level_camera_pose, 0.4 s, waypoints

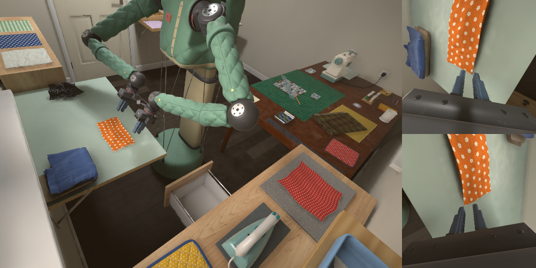R -356 800 968, -45 81 -36, -63 -58 -51, 19. L -222 800 801, -45 81 -37, 64 58 51, 19. Base. Camera 1663, 11 69 72, 99 -16 0
R411700492455581464437442449019 L444700450455581463564558551019 B500500500

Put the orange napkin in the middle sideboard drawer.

R404685490485598488423480439019 L440686445485598488576520562019
